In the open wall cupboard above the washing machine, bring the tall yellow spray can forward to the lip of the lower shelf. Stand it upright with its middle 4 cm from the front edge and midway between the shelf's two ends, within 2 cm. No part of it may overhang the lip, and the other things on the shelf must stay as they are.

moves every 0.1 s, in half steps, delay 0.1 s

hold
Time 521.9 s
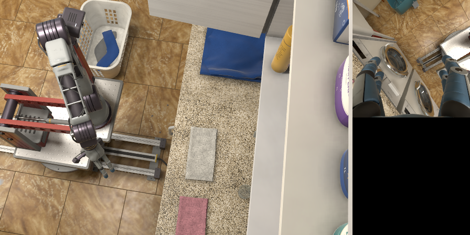C570 R410887336501597476425517564126t518426647i518574647m482574647r482426647e381794436

E498498
E494494
E493492
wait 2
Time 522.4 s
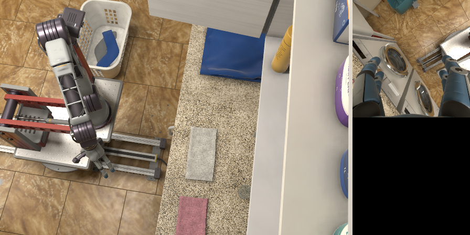C570 R410887336501597476425517564126t518426647i518574647m482574647r482426647e381794436

hold
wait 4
B503500500
B513500500
B528500500
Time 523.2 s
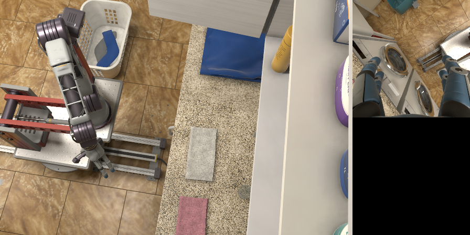C570 R410887336501597476425517564126t518426647i518574647m482574647r482426647e381794436

B544500500
B555500500
B560500500
B558500500
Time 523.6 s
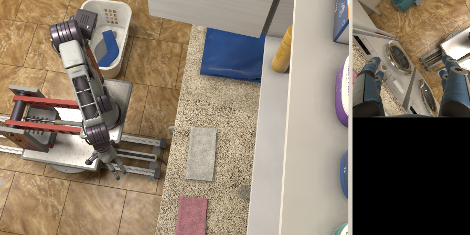C570 R426887334501597476425517564126t518426647i518574647m482574647r482426647e397794433

B552500500
B542500500
B528500500
B512500500
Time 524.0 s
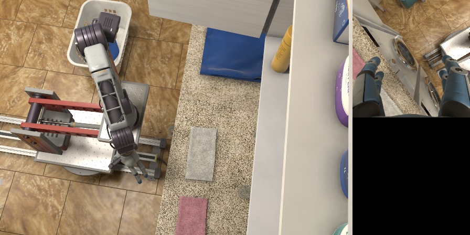C570 R448887331501597476425517564126t518426647i518574647m482574647r482426647e418794430

hold
hold
hold
hold
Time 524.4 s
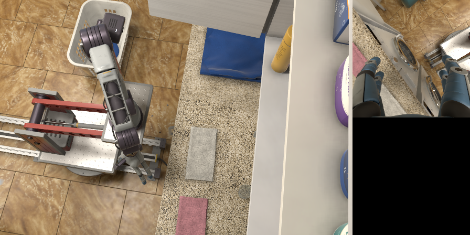C570 R451887330501597476425517564126t518426647i518574647m482574647r482426647e421794429

hold
R508496497498496500500t500503500i500497500m500497500r500503500
R515488491496492499500t500507500i500493500m500493500r500507500
R529476483491486497500t500510500i500490500m500490500r500509500
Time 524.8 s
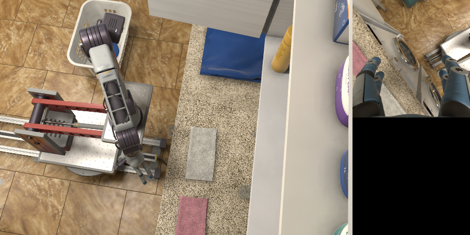C570 R452887330502597475424517563126t518428647i518572647m482572647r482428647e421794429

R545466476487480498500t500510500i500490500m500490500r500510500
R560456473485474496500t500509500i500495500m500495500r500505500
R569450474483468495500t500504502i500489502m500489502r500511502
R573444475481468495500t500494500i500500499m500500499r500500499
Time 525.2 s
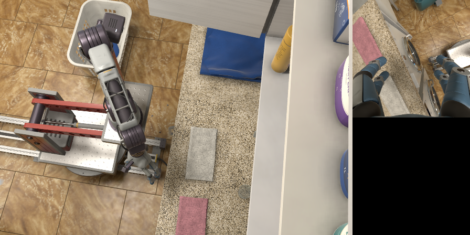C570 R462879324508594467416524549104t518441647i518561647m482561647r482439647e420794428

R575442479479468496500t500496499i500498499m500498499r500502499
R577442485481468493500t500501499
R577440489481468493500t500506499
R578436493479468494500t500514501i500481501m500481501r500519501
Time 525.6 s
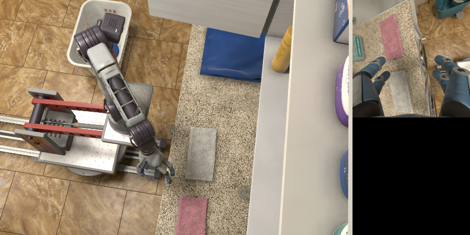C570 R478867320520588458408532524103t518439647i518558647m482558647r482442647e417794426

R577434499479468494500t500502500i500501500m500501500r500501500
R576432505479468494500i500503500m500503500r500497500
R577430511479468494500i500509499m500509499
R576428515478468492500
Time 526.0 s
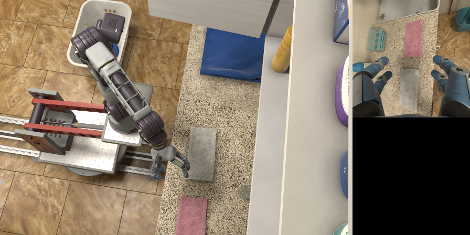C570 R494853320533581451407537498097t518443647i518556647m482556647r482445647e415794425

R575428522480470491500
R572426526480470489500
R568424531478470490500
R565422537478472490500
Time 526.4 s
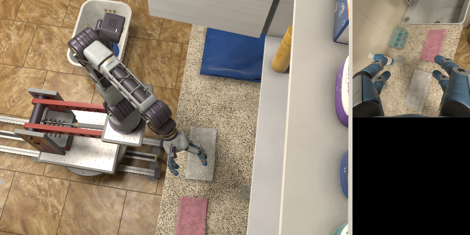C570 R510837324548571448412539472100t518442647i518558647m482558647r482443647e413794423

R562422542478472490500
R559422545480472489500
R555422547480472489500
R550422552480474489500
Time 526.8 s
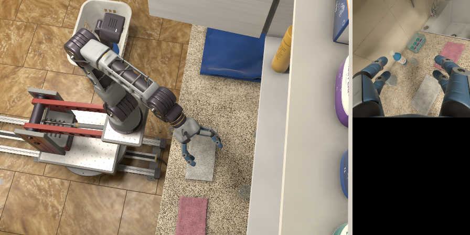C570 R523820333562559449422539450100t518442647i518558647m482558647r482443647e410794422

R544420555480474487500
R541420558480474487500
R537420561481476487500
R531420564481476487500
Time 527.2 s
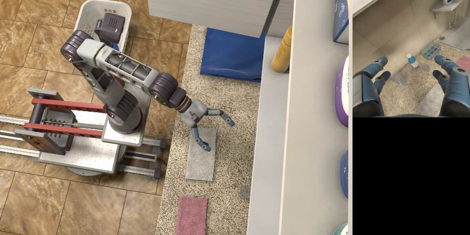C570 R533803344575546453436535432100t518442647i518558647m482558647r482443647e406795421

R528420566481476487500
R524418567479476485500
R520418568481478485500
R514420569481478485500
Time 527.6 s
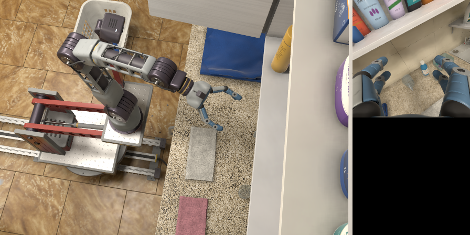C570 R539786358586532461451530418100t518442647i518558647m482558647r482443647e403795419

R512420571481478485500
R508418570481478483500
R508418570481478483500
R510418569481478483500
